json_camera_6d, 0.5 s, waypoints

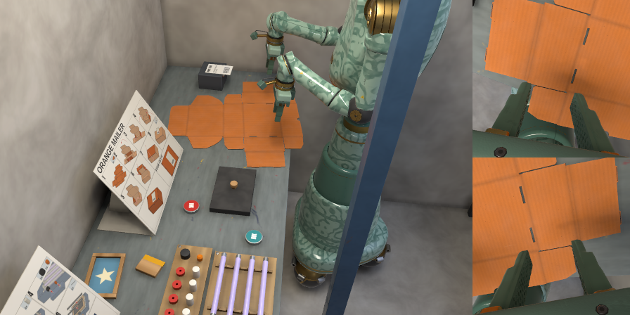R 138 -376 1940, -12 74 66, -4 -67 74, 45. L 151 -161 1702, -13 74 66, -4 -67 74, 45. Base. Camera 1968, 1 -74 -67
{"right": {"position": [0.138, -0.376, 1.940], "rotation": [-0.991, -0.066, -0.113, -0.040, -0.671, 0.741], "gripper": 0.045}, "left": {"position": [0.151, -0.161, 1.702], "rotation": [-0.991, -0.066, -0.117, -0.043, -0.670, 0.741], "gripper": 0.045}, "base": [0.000, 0.000, 0.000]}

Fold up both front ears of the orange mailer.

{"right": {"position": [0.138, -0.327, 1.984], "rotation": [-0.991, -0.067, -0.113, -0.040, -0.670, 0.742], "gripper": 0.045}, "left": {"position": [0.151, -0.113, 1.745], "rotation": [-0.991, -0.067, -0.117, -0.043, -0.670, 0.741], "gripper": 0.045}, "base": [0.000, 0.000, 0.000]}
